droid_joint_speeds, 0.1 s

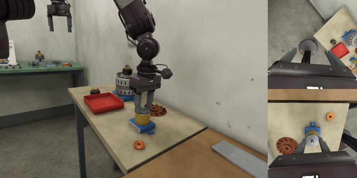R joints 13 130 -72 105 -30 26 33, 176 -633 76, 0 0 -100, -82 57 0, 47. L joints 158 -10 -133 87 -27 69 -158, 436 -80 352, 0 0 -100, 0 -100 0, 110. Torso joints 754. Base. Camera -276 -701 291, 93 22 -30, 25 -97 6

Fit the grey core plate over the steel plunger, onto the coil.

[0.00, 0.00, 0.00, 0.00, 0.00, 0.00, 0.00, 0.44, 0.00, 0.00, 0.00, 0.00, 0.00, 0.00, 0.00, 0.00, 0.000, 0.000, 0.000, 0.00]
